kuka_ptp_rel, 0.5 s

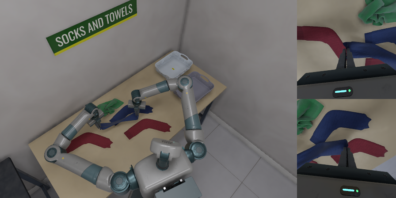R joints 111 21 -110 105 -76 73 -71, 569 -47 146, 4 0 -100, -49 -87 -2, 3. L joints 89 49 -80 109 -89 98 -95, 581 267 145, 3 0 -100, 42 -91 1, 4. Torso joints 637. Base. Camera -194 206 1487, 52 -24 -82, -40 -92 1

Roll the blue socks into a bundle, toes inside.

R: PTP_REL {A1 -3.39, A2 3.59, A3 -0.53, A4 -17.52, A5 -0.35, A6 2.35, A7 -20.82}
R: GRIP(0.9)
L: PTP_REL {A1 1.14, A2 -16.17, A3 -2.17, A4 -22.08, A5 -3.47, A6 -2.16, A7 -5.43}
L: GRIP(0.0)
SET_torso({t1 -3.2})
